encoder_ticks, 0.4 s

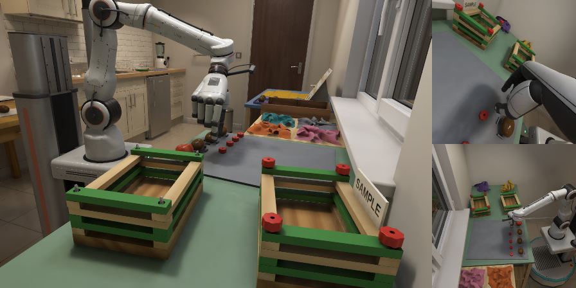R joints -8 3 108 -66 94 83, 530 -75 96, 1 -1 -100, -4 -100 1, 22, tips 22 36 177, 22 97 178, 9 62 105, -14 57 94, -30 56 85. Torso joints 348. Base. Camera 689 -908 347, -18 93 -32, 98 20 4
1960,2086,3278,1294,3119,2994,22,22,36,177,22,97,178,9,62,105,-14,57,94,-30,56,85,348,0,0,2048

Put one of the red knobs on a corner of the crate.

1893,2141,3264,1315,3122,3065,22,22,36,177,22,97,178,9,62,105,-14,57,94,-30,56,85,348,0,0,2048
